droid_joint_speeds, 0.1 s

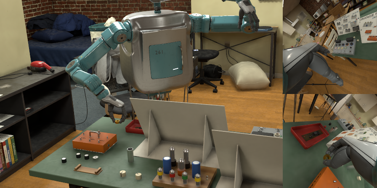R joints -22 50 19 112 81 -69 -56, 311 -377 103, 0 -1 -100, 55 83 -1, 19, tips 15 29 125, 23 62 125, 6 63 125. L joints 82 58 -29 119 76 -115 45, 415 315 492, 0 0 -100, -100 0 0, 96, tips 15 12 123, 21 -106 124, 4 -106 125. Torso joints 387. Base. Camera 1996 -953 807, -88 37 -31, 41 91 -6

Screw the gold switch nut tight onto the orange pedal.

[0.90, 0.43, -0.74, -0.87, 0.61, -0.96, -1.78, 0.97, -0.001, 0.021, 0.000, 0.000, 0.000, 0.000, 0.001, -0.015, -0.008, 0.00, 0.01, 0.01, 0.00, 0.01, 0.00, -0.01, 0.00, 0.000, 0.000, 0.000, 0.000, 0.000, 0.000, 0.000, 0.000, 0.000, -0.002, 0.000, 0.000, 0.00]
